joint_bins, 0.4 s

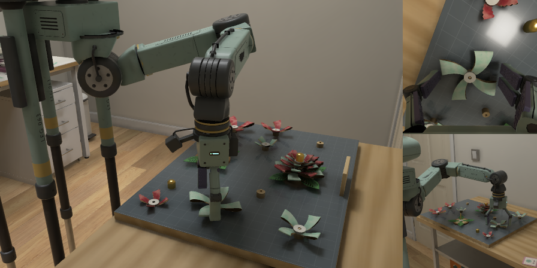R joints -31 105 89 113 -105 -85 -111, 629 -200 43, 0 0 -100, -49 87 0, 104. Torso joints 616. Base. Camera 874 -784 449, -38 84 -39, 91 41 0

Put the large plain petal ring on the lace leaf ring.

128 129 126 128 127 127 128 201 128 128 128 128
